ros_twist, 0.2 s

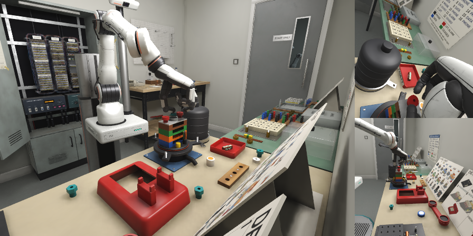R 588 89 172, 2 3 -100, 49 87 3, 15, tips 24 41 154, 24 93 157, 9 62 105, -14 57 94, -30 55 85. Base. Camera 1123 -361 361, -74 61 -29, 63 77 1

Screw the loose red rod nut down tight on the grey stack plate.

twist: {linear: {x: 0.000, y: 0.001, z: -0.004}, angular: {x: 0.04, y: 0.01, z: 1.70}}
gripper: {position: 0.015}
thumb: {thumb_x: 0.000, thumb_y: 0.000, thumb_z: 0.000}
index: {index_x: 0.000, index_y: 0.000, index_z: 0.000}
middle: {middle_x: 0.000, middle_y: 0.000, middle_z: 0.000}
ring: {ring_x: 0.000, ring_y: 0.000, ring_z: 0.000}
little: {little_x: 0.000, little_y: 0.000, little_z: 0.000}
cmd_vel: {linear: {x: 0.000, y: 0.000}, angular: {z: 0.00}}
